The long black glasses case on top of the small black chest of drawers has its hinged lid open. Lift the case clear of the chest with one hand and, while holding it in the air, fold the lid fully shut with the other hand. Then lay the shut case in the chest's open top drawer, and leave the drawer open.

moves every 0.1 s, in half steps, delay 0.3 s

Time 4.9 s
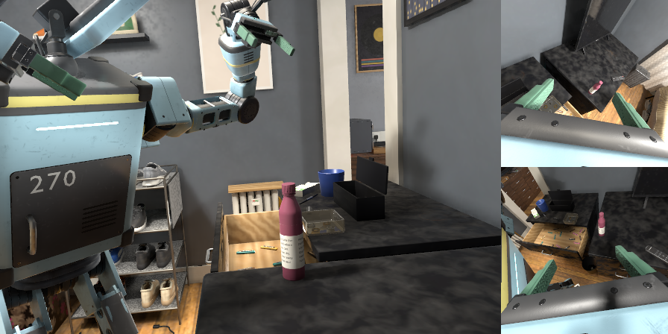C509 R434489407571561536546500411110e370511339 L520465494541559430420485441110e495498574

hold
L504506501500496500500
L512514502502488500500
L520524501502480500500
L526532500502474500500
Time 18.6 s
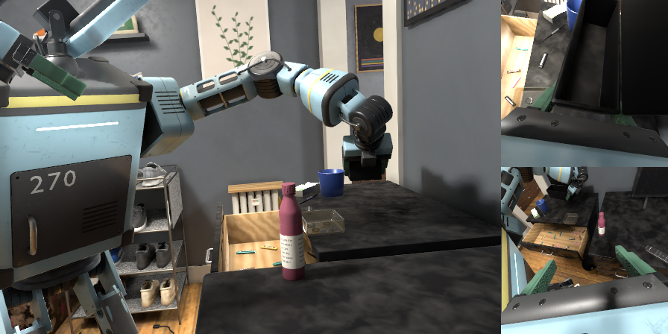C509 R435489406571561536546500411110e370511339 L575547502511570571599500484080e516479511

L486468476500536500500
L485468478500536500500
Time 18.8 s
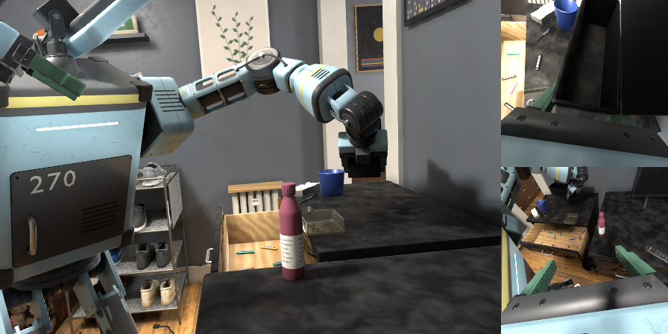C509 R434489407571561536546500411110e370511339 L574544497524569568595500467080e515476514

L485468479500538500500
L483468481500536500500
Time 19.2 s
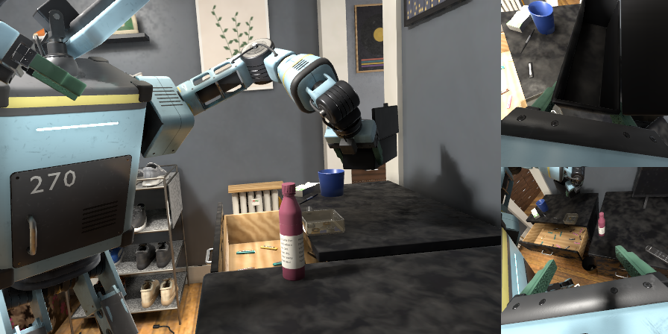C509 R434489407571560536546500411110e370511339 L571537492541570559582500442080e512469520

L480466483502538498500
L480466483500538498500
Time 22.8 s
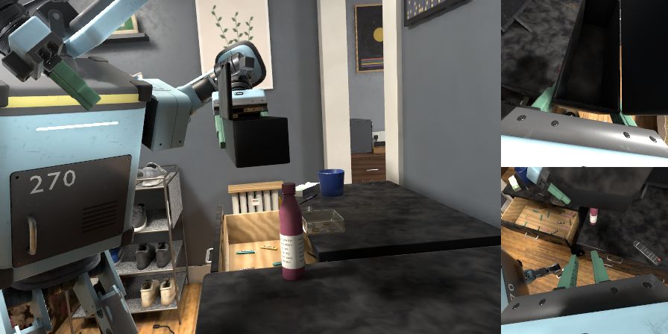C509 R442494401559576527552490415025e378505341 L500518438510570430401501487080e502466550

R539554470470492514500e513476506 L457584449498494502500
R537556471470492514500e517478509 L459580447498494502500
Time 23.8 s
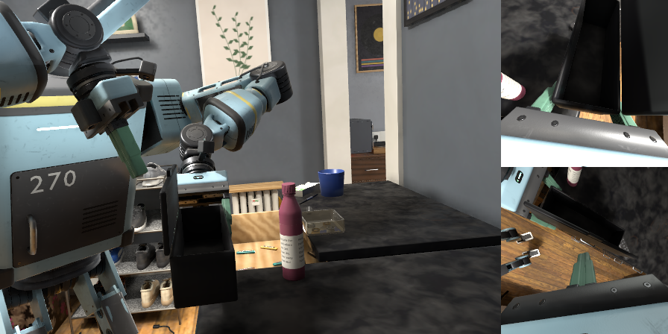C509 R461523388536593492567468433000e387498344 L479557411511570430401501485080e517486504

R545500507 L502498500496500501500
R546500505
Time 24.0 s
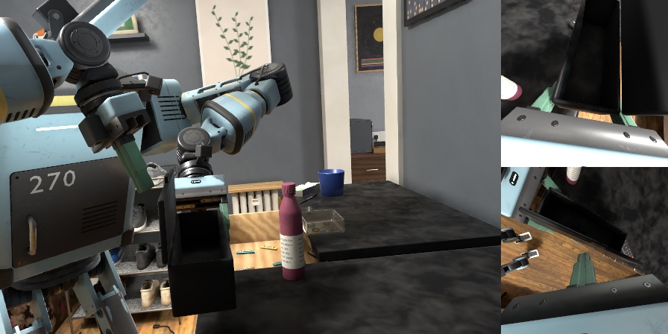C509 R462527388536593491567468433000e388501345 L478558411511571430401501485080e517487502

R547506507 L500500500498502500500
R545514507
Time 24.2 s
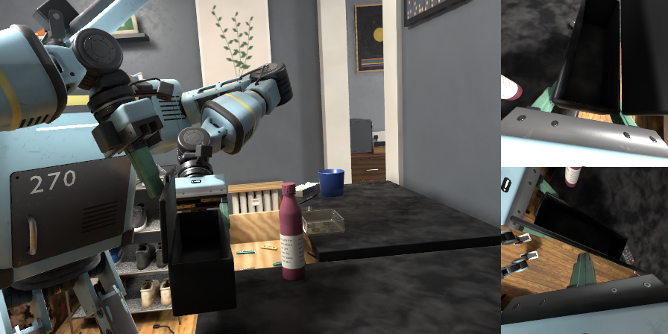C509 R467530389536593491567468433000e391501346 L478558411511571430401501485080e517487502

R542522506
R536528505
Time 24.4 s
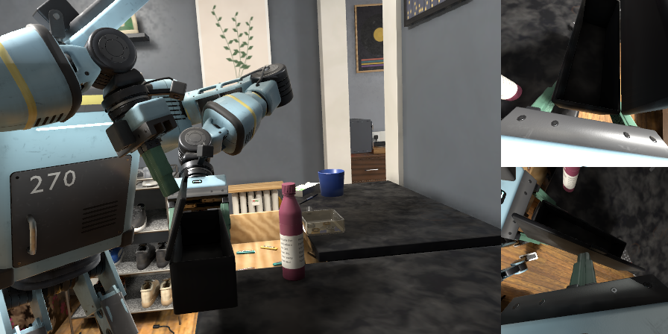C509 R472530390536593491567468433000e395501348 L478558411511570429401500485080e518488503

R532534505
R526536504
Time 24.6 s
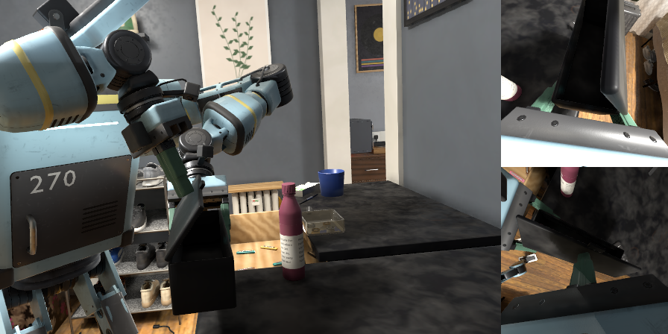C509 R477531391536593491567468433000e398502351 L478558411510570429401500486080e518487503

R518534503
R510528502
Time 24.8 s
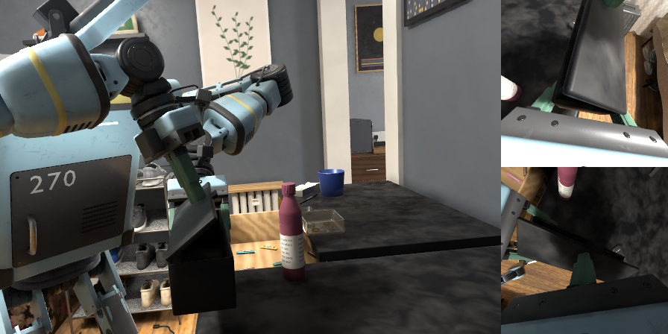C509 R481534391536593491567468433000e401503352 L478558411510570429401500486080e518487503

R504524503
R502520502
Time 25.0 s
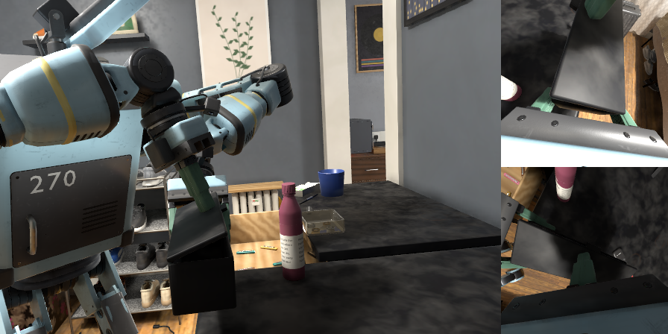C509 R484537391536593491567468433000e403505354 L478558411510570429401500486080e518487503

R502514500
L498492498
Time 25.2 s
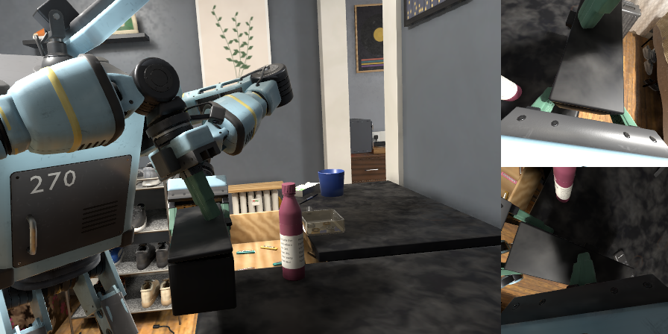C509 R485541392536593491567468433000e403507354 L478558411510570429401500486080e518487503

hold
hold
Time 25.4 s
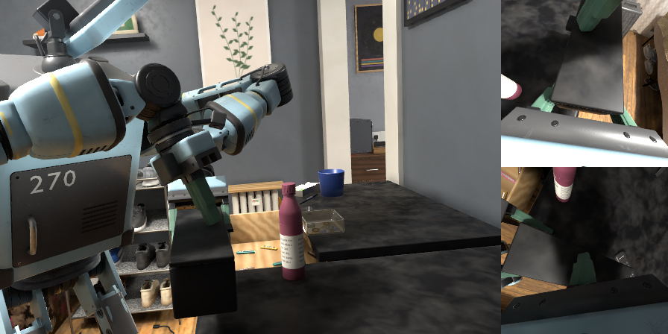C509 R486543392537593491567467433000e403508354 L478559411510571430401500485080e518487503

R498486500
R494464499500500500540
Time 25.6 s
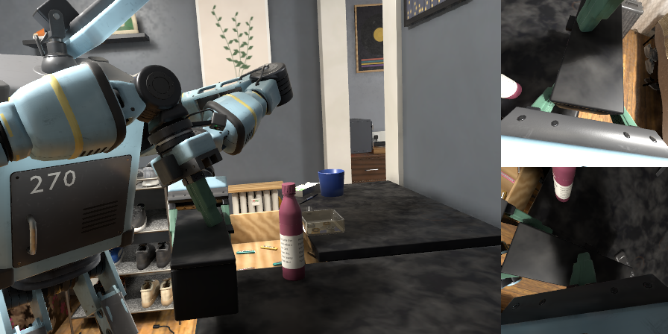C509 R486543392537593491567467433000e403508354 L478559411510572431401500485080e517487502

R480448499500500500540
R460442498500500500540 L501500504
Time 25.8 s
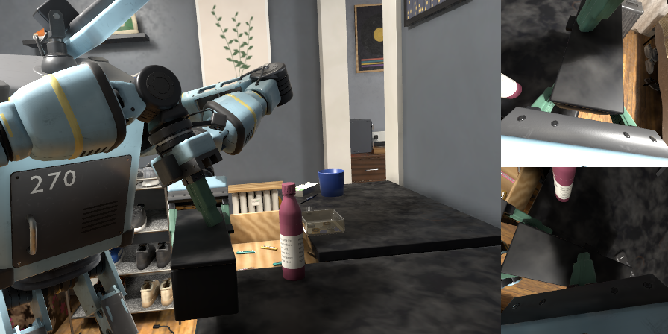C509 R486543392536593491567467433000e403508354 L478559411510571431401500485080e517487502

R434448494500500500540 L509504518498504500500
R414460491500500500540 L519510535498510500500
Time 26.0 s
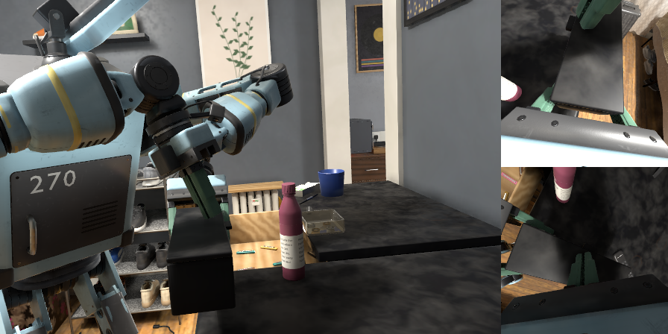C509 R485538392536593491567467433011e403506354 L478558411510570429401500486080e518487503

R408466492500500500533 L528514557498516500500
R412468493 L534516570498518500500
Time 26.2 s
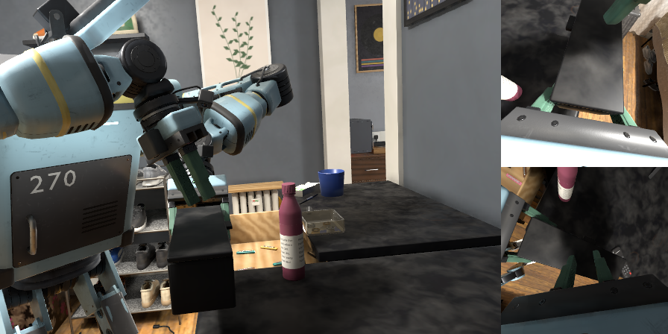C509 R480532391537593491567467433040e401503353 L478558411510570429401500486080e518487503

R422472492 L538518583500520500500
R434478494 L539520591500520500500
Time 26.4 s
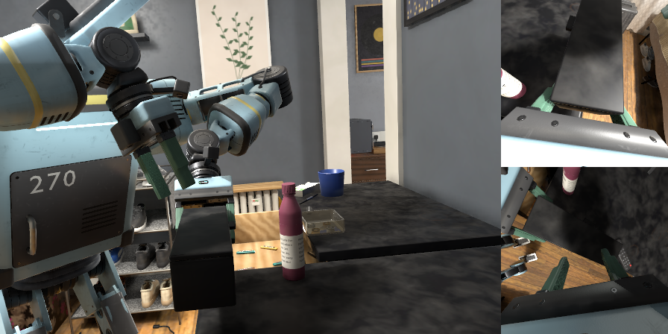C509 R470528390537592491567467433068e396501349 L481560416506570428400500491080e518488509

R450482494e479496493 L538516593498518500500e470494615
R466488497e475488492 L534514592500514498500e464492606
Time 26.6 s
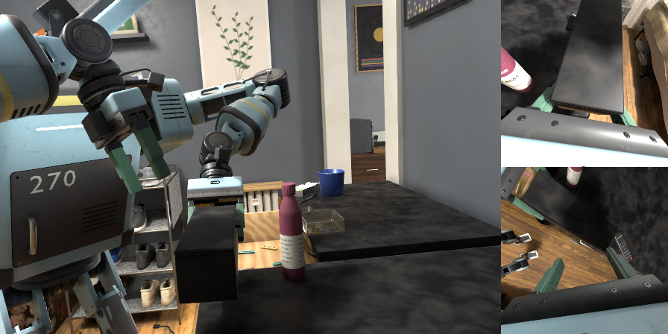C509 R461525389537592491566467433080e389500345 L484562424501569428400500499080e518489520

R482494497 L528510581500510500500e463488583
L522504568498508500500e466474566
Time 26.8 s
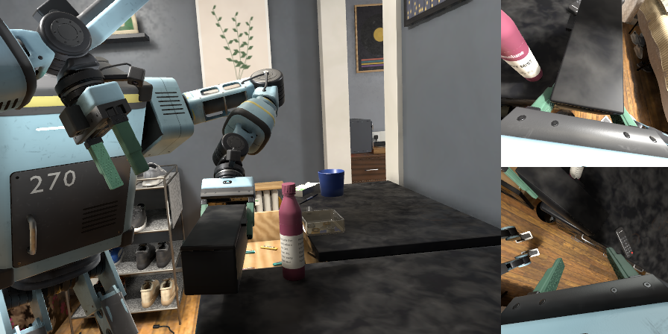C509 R454523389537592491566467433080e384499343 L488564435495570428400500507080e516488533

R498504500502500502500 L517508563500506500500e470462538
L517504563
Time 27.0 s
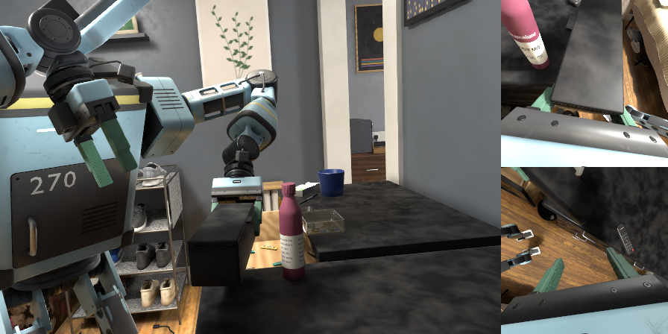C509 R451521388537592491566467433080e381499342 L492565444491570429401500512080e512487545

L516504567
L515502573500500500500
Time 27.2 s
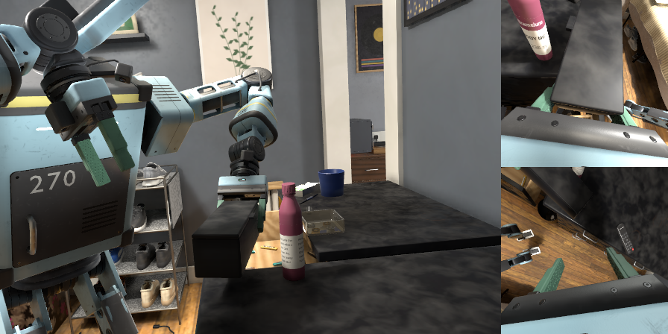C509 R451521388537593491567467433080e380498342 L493566451489569428401500516080e509484552

L516502583
L517502598502498500500
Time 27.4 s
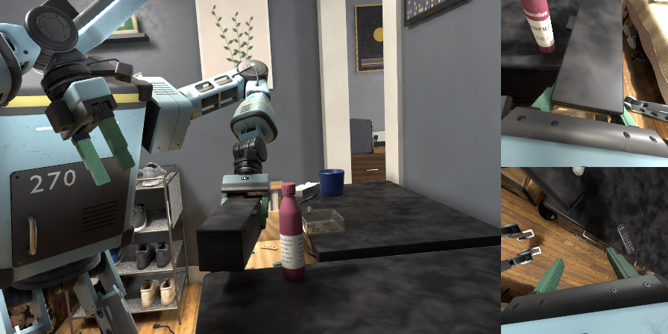C509 R451521388537593491567468433080e380497342 L494566457488569429401500517080e505479554

L516502606502494500500
L516502608502492500500
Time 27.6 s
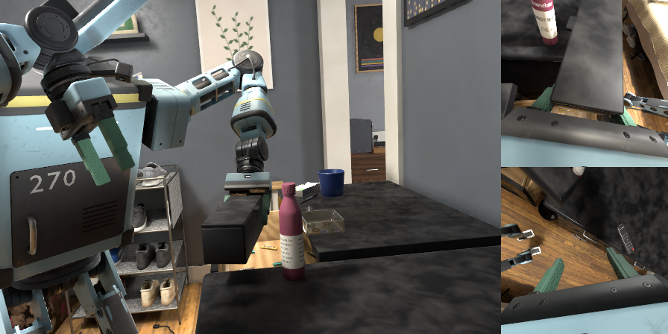C509 R451521388537593492567468433080e380497342 L496567466488568428401500517080e502471555

L516504610502490500500
L516504608502488500500
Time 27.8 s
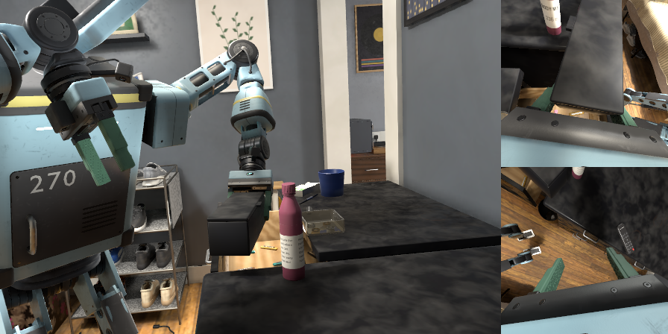C509 R451521388536593492567468433080e380497342 L498567477488569428401500516080e498463554

L516506608502486500500
L516510608502486500500
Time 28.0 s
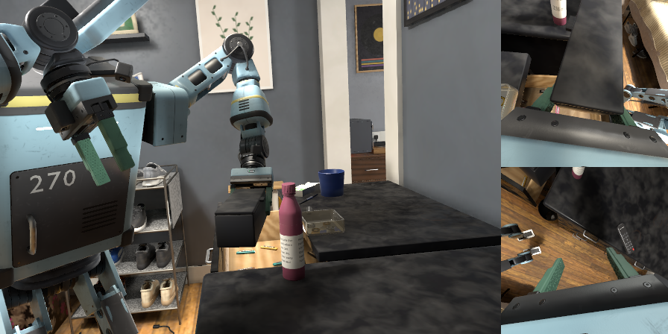C509 R451521388536593492567468433080e380497342 L499567489491569428401500513080e495458554

L518514608502484500500
L520518608502484500500e503512509
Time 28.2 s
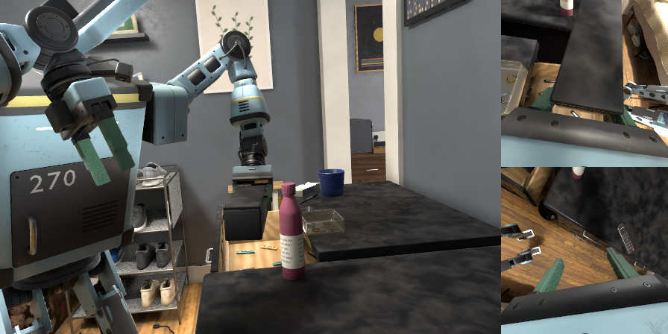C509 R451521388536593492567468433080e380497342 L500567500494569428400500508080e492456555

L517540590500488500500
L514568567500490498500
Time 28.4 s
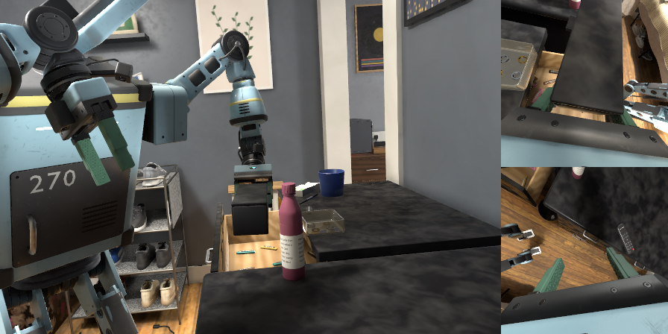C509 R451521388537593492567468433080e380497342 L501569512498569428400500503080e490455556

L509590536
L504600515
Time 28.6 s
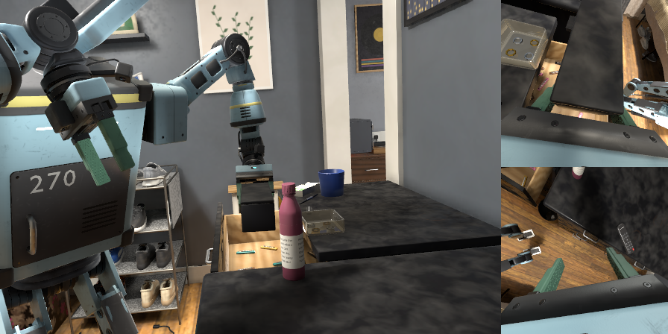C509 R451521388537593492567468433080e380497342 L503571523502569428400500498080e490456557

L502604502
L500606500
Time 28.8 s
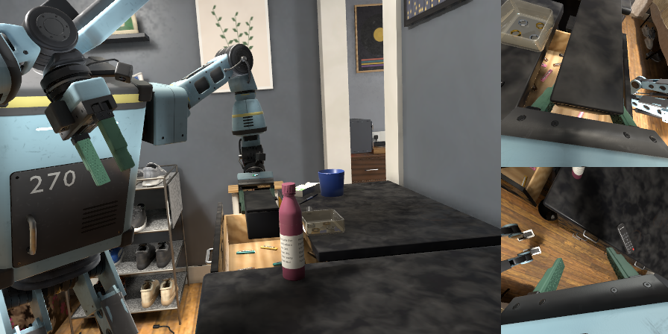C509 R451521388537593492567468433080e380497342 L504580529504569428400500495080e492463562

L500602500
L500594502
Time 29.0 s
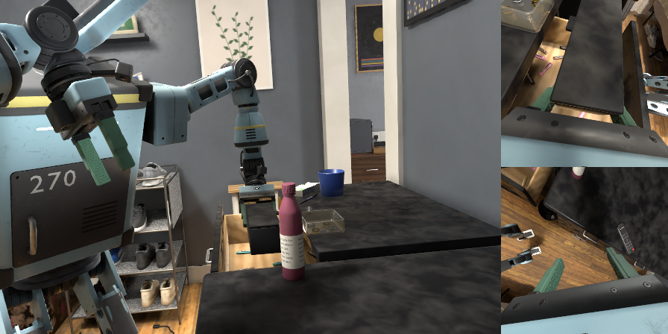C509 R451521389537593491567468433080e380497342 L504588529504569428400500495080e494473566

L502580502
L500564500
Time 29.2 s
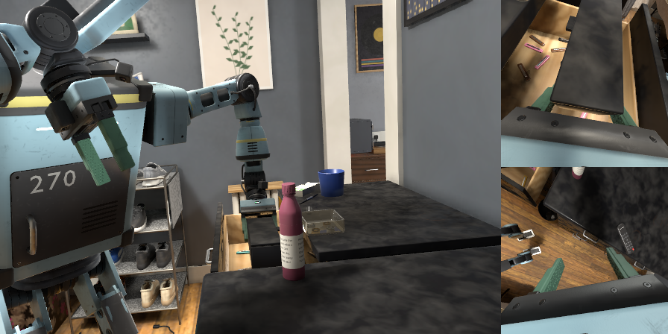C509 R451521388537593491567468433080e380497342 L504603529504569428400500495080e496485570

L500550500
L502540500
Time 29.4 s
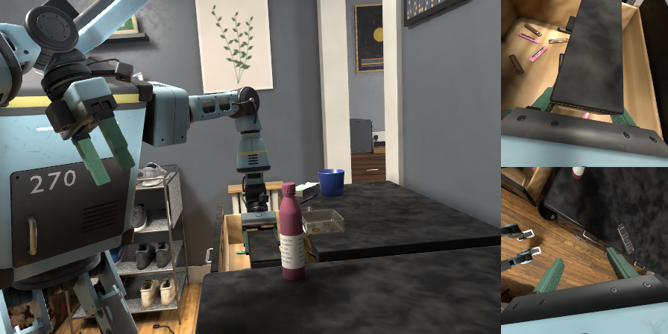C509 R451521389537593491567468433080e380497342 L504612529503570428400500495080e495495573

L500532500
L500526500
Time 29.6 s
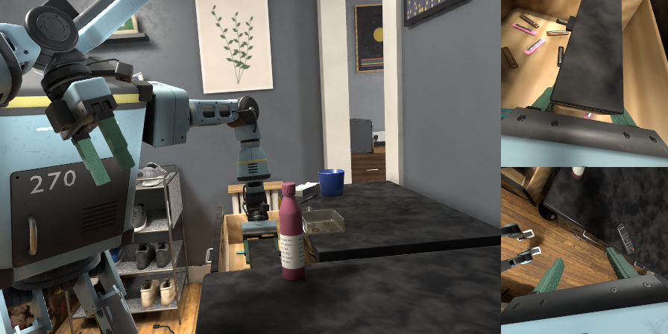C509 R451521388537593491567468433080e380497342 L504619529504570428400500495080e494503575

L500516500
hold
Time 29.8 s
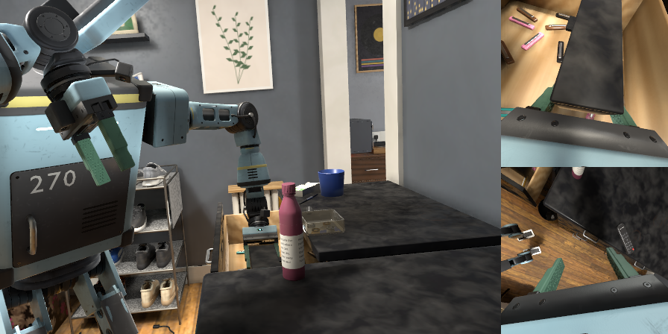C509 R451521388537593491567468433080e380497342 L504622529504570428400500495080e493508575

hold
hold
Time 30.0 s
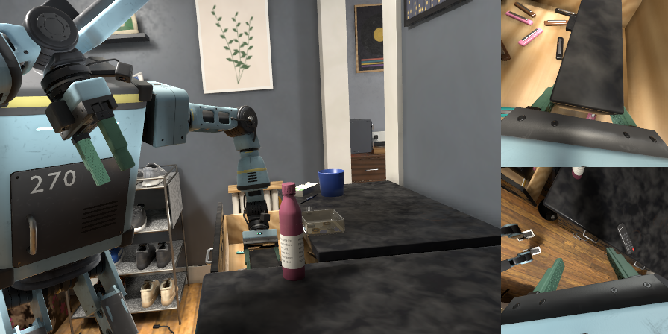C509 R451521388536593491567468433080e380497342 L504626529504570428400500495080e493511576

hold
L500500500500500500522
hold
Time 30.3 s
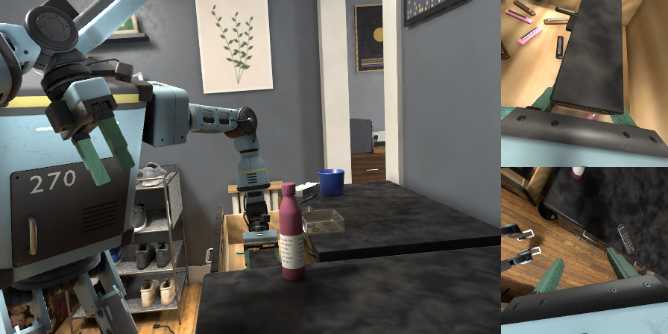C509 R451521388536593491567468433080e380497342 L504626529504570428400500495080e492512576

hold
hold
L500496502
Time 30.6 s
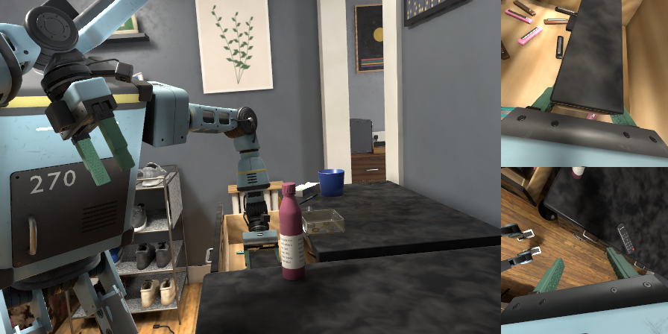C509 R451521388536593491567468433080e380497342 L504626529504570429400500495080e492512576

L499480508
L500462516
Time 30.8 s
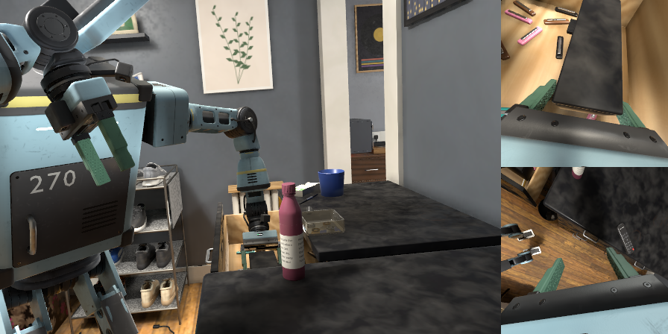C509 R451521388536593491567468433080e380497342 L504626529504570429400500495100e492512576

L499446520
L497434520
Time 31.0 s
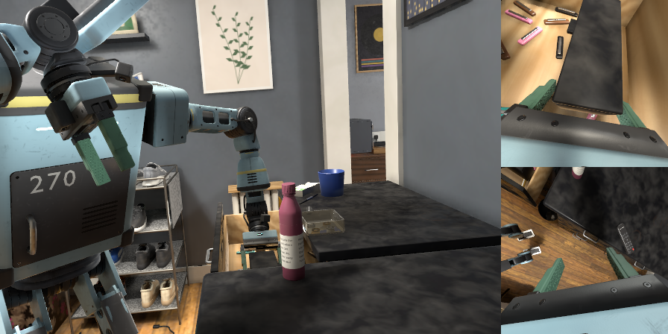C509 R451521388536593491567468433080e380497342 L504626529504570428400500495102e492511576

L500420516
L500412510
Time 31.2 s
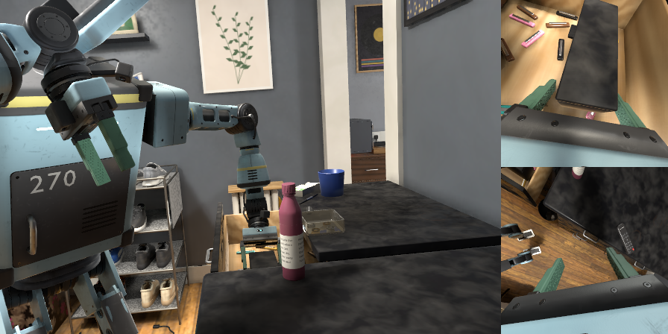C509 R451521388536593491567468433080e380497342 L504622531504570428400500495102e493507575

L499410504e501412478
L498418500
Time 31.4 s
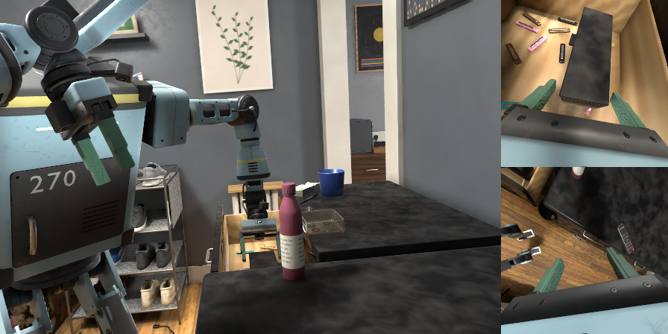C509 R451521388536593491567468433080e380497342 L504617533504570429400500495102e495500574

L500430498
L500444500
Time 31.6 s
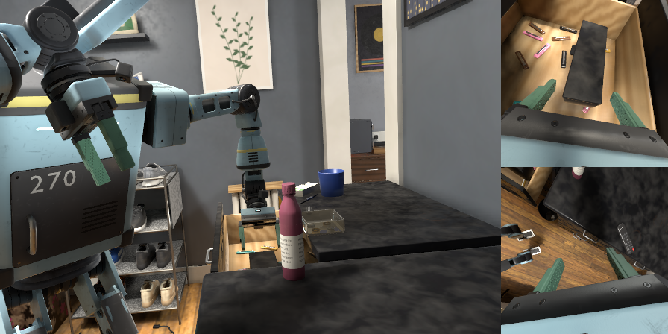C509 R451521388536593491567468433080e380497342 L504605535504570429400501495102e496490571

L500458500
R500500500 L500470500
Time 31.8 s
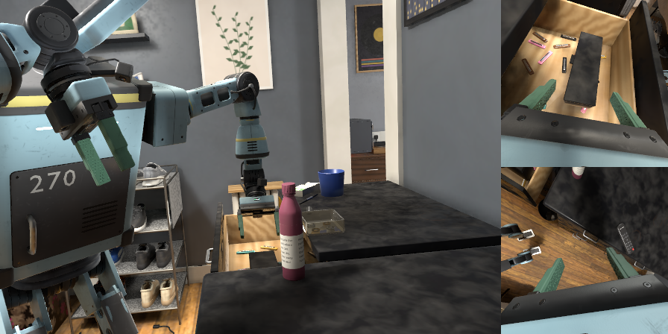C509 R451521388536593491567468433080e380497342 L504596535504570429400501495102e496481569

L500484500
hold
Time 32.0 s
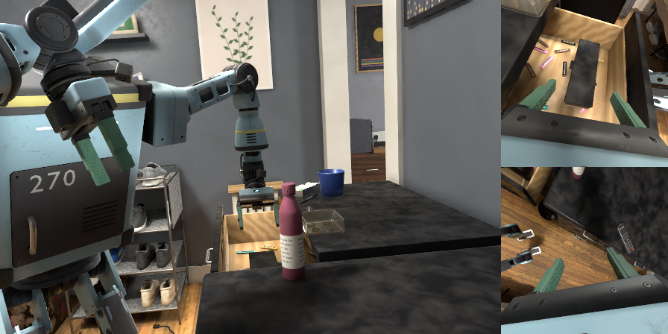C509 R451521388536593491567468433080e380497342 L504591535504570429400501495102e495475566

hold
hold
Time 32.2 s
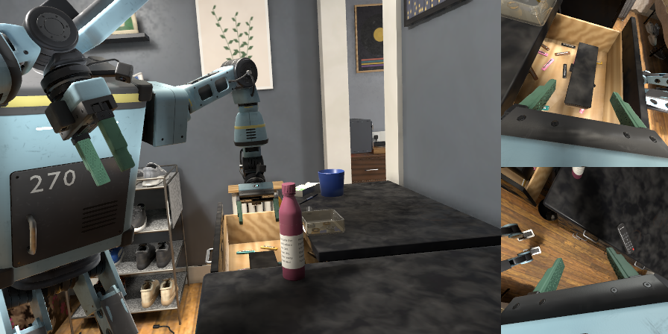C509 R451521388536593491567468433080e380497342 L504587535504570429400501495102e495472565

hold
hold
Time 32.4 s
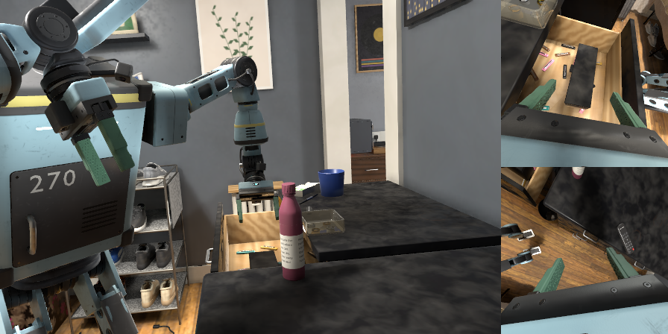C509 R451521388536593491567468433080e380497342 L504586535504570429400500495102e495471565

hold
hold
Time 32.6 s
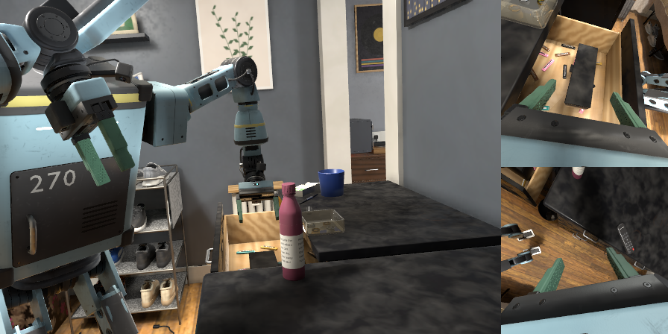C509 R451521388536593491567468433080e380497342 L504586535504570428400500495102e495471565

hold
hold
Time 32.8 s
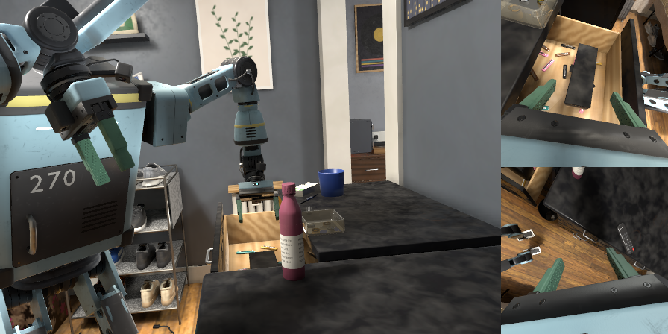C509 R451521388536593491567468433080e380497342 L504586535504570428400500495102e495471565

hold
hold
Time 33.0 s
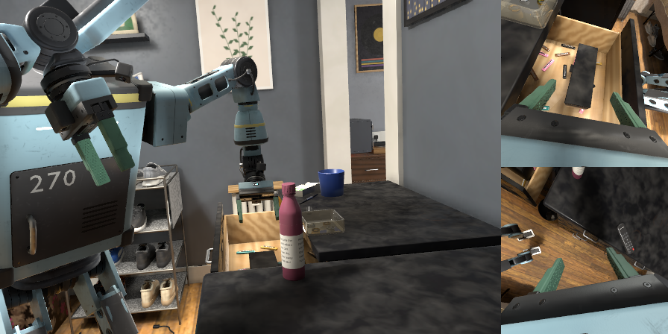C509 R451521388536593491567468433080e380497342 L504586535504570428400500495102e495471565

done
